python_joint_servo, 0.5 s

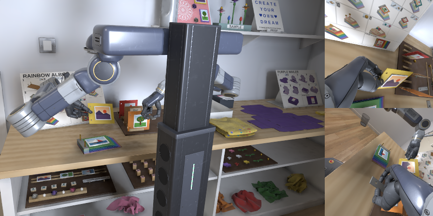R joints 73 64 -104 128 78 -64 -29, 288 -107 103, -1 -3 -100, 12 99 -3, 8, tips 18 30 106, 18 62 108, 7 44 66, -10 42 59, -21 40 53. L joints 68 55 -86 93 88 -66 56, 466 141 116, -28 -85 -45, -80 -6 60, 0, tips 14 -40 124, 23 -51 125, 6 -51 125, -10 -43 56, -22 -42 51. Torso joints 582. Base. Camera -763 532 556, 79 -53 -30, -54 -84 6
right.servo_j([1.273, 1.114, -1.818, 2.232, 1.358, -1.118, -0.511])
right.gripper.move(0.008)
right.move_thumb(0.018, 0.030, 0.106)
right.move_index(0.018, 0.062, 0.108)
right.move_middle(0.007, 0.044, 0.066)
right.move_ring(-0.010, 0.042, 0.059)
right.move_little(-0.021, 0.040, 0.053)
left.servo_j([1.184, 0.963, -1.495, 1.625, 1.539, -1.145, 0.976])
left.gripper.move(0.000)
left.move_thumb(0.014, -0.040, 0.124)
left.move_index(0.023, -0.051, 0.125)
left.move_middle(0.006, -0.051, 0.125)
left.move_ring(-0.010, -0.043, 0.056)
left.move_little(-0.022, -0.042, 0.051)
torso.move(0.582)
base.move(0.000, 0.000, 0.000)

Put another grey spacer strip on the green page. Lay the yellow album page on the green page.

right.servo_j([0.601, 0.966, -1.593, 2.250, 0.791, -1.337, 0.429])
right.gripper.move(0.000)
right.move_thumb(0.018, 0.031, 0.105)
right.move_index(0.018, 0.057, 0.106)
right.move_little(-0.021, 0.041, 0.053)
left.servo_j([1.300, 1.146, -1.610, 1.684, 1.668, -1.555, 1.448])
left.move_thumb(0.016, -0.057, 0.118)
left.move_index(0.021, -0.043, 0.122)
left.move_middle(0.005, -0.043, 0.121)
left.move_little(-0.021, -0.041, 0.052)
